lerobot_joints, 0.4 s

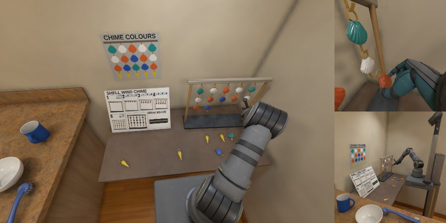R joints 45 49 2 89 18 -17 48, 531 -427 197, 76 -6 -65, -7 -100 0, 23, tips 13 15 104, 12 64 105, 6 37 57. Torso joints 590. Base. Head -7 49. Camera 17 149 820, 66 -8 -75, -12 -99 0
{"j1.pos": 44.7, "j2.pos": 48.9, "j3.pos": 1.7, "j4.pos": 89.1, "j5.pos": 17.9, "j6.pos": -17.4, "j7.pos": 47.5, "grip.pos": 28, "thumb_x.pos": 12.9, "thumb_y.pos": 15.2, "thumb_z.pos": 104.1, "index_x.pos": 12.3, "index_y.pos": 63.7, "index_z.pos": 105.4, "middle_x.pos": 5.6, "middle_y.pos": 37.0, "middle_z.pos": 57.0, "t1.pos": 590.0, "forward.pos": 0.0, "left.pos": 0.0, "turn_left.pos": 0.0, "pan.pos": -6.7, "tilt.pos": 48.6}

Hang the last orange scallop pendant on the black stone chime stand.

{"j1.pos": 43.7, "j2.pos": 50.0, "j3.pos": 1.1, "j4.pos": 88.2, "j5.pos": 18.3, "j6.pos": -18.4, "j7.pos": 47.0, "grip.pos": 10, "thumb_x.pos": 12.5, "thumb_y.pos": 19.2, "thumb_z.pos": 103.4, "index_x.pos": 13.2, "index_y.pos": 58.8, "index_z.pos": 104.4, "middle_x.pos": 5.6, "middle_y.pos": 37.0, "middle_z.pos": 56.9, "t1.pos": 590.0, "forward.pos": 0.0, "left.pos": 0.2, "turn_left.pos": 0.0, "pan.pos": -6.8, "tilt.pos": 48.6}
